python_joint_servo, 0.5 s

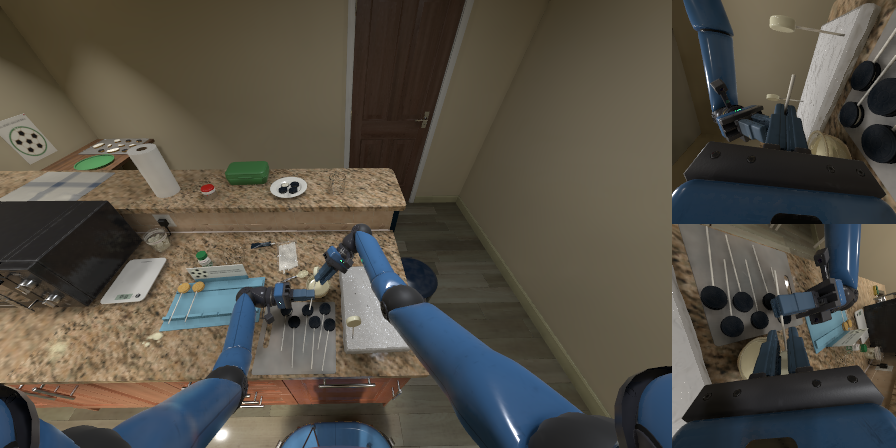R joints -11 44 39 49 -102 8, 568 46 1065, -42 67 -61, 9 70 71, 15. L joints 11 17 57 87 -98 -17, 517 77 1045, 4 -100 -1, 0 1 -100, 3. Torso joints 845. Base. Camera 113 -2 1776, 72 -1 -69, -2 -100 0
right.servo_j([-0.192, 0.777, 0.677, 0.854, -1.782, 0.140])
right.gripper.move(0.015)
left.servo_j([0.195, 0.298, 0.988, 1.514, -1.716, -0.289])
left.gripper.move(0.003)
torso.move(0.845)
base.move(0.000, 0.000, 0.000)

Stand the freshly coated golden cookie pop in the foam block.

right.servo_j([-0.232, 0.747, 0.664, 0.861, -1.718, 0.140])
left.servo_j([0.194, 0.298, 0.988, 1.514, -1.715, -0.290])
left.gripper.move(0.006)
